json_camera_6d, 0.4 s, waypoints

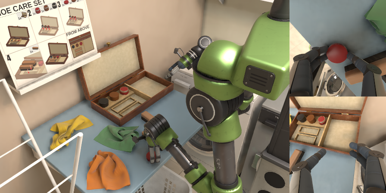R 135 -125 1508, -62 47 63, 41 -48 77, 59, tips 0 -39 146, 12 37 147, -12 38 146. L 33 253 1213, 1 81 58, -21 -57 80, 46, tips 0 31 144, 12 -32 146, -12 -31 146. Base. Camera 1815, -1 -81 -59
{"right": {"position": [0.135, -0.125, 1.508], "rotation": [-0.664, -0.739, -0.109, 0.413, -0.484, 0.771], "gripper": 0.059, "thumb": [0.000, -0.039, 0.146], "index": [0.012, 0.037, 0.147], "middle": [-0.012, 0.038, 0.146]}, "left": {"position": [0.033, 0.253, 1.213], "rotation": [-0.978, 0.132, -0.164, -0.210, -0.568, 0.796], "gripper": 0.046, "thumb": [0.000, 0.031, 0.144], "index": [0.012, -0.032, 0.146], "middle": [-0.012, -0.031, 0.146]}, "base": [0.000, 0.000, 0.000]}

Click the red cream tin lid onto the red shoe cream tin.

{"right": {"position": [0.135, -0.125, 1.508], "rotation": [-0.665, -0.739, -0.108, 0.413, -0.484, 0.771], "gripper": 0.059, "thumb": [0.000, -0.039, 0.146], "index": [0.012, 0.037, 0.147], "middle": [-0.012, 0.037, 0.146]}, "left": {"position": [0.027, 0.217, 1.197], "rotation": [-0.978, 0.132, -0.164, -0.210, -0.568, 0.796], "gripper": 0.031, "thumb": [0.000, 0.008, 0.137], "index": [0.012, -0.012, 0.141], "middle": [-0.012, -0.012, 0.141]}, "base": [0.000, 0.000, 0.000]}
